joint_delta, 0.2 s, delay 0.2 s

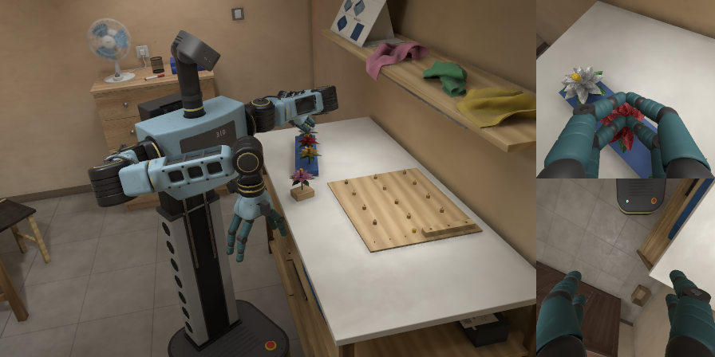R joints 111 33 -95 86 -73 98 143, 504 -139 327, 0 0 -100, 0 100 0, 112, tips 19 -66 131, 19 66 131, -19 66 131, -19 -66 131. L joints 84 77 112 98 -45 -78 -10, -178 699 149, 4 64 -77, 100 -5 0, 0, tips 19 6 131, 19 -6 131, -19 -6 131, -19 6 131. Torso joints 726. Base. Camera 1199 -626 956, -69 53 -48, 64 76 -8

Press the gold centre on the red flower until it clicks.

R501497500500501501503500 L509510517487500522485500t500498499i500506498m500505498r500495498 B500500500
